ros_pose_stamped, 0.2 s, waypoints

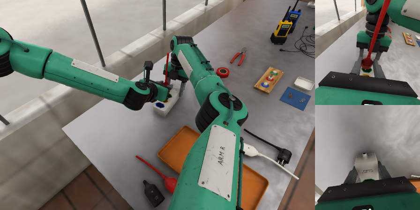R 755 -206 29, -24 10 -97, -38 -92 0, 58. L 708 -174 104, 80 -34 -49, -39 -92 -1, 34. Camera 162 -254 622, 64 14 -76, 16 -99 -4
right_pose: {position: {x: 0.7552, y: -0.2062, z: 0.0286}, orientation: {x: -0.972, y: 0.194, z: 0.129, w: 0.025}}
right_gripper: {position: 0.0575}
left_pose: {position: {x: 0.7081, y: -0.1742, z: 0.1041}, orientation: {x: 0.847, y: -0.174, z: 0.493, w: 0.097}}
left_gripper: {position: 0.0344}

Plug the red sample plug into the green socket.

right_pose: {position: {x: 0.7560, y: -0.2063, z: 0.0289}, orientation: {x: -0.972, y: 0.194, z: 0.129, w: 0.025}}
right_gripper: {position: 0.0476}
left_pose: {position: {x: 0.7061, y: -0.1797, z: 0.0753}, orientation: {x: 0.844, y: -0.177, z: 0.496, w: 0.105}}
left_gripper: {position: 0.0249}
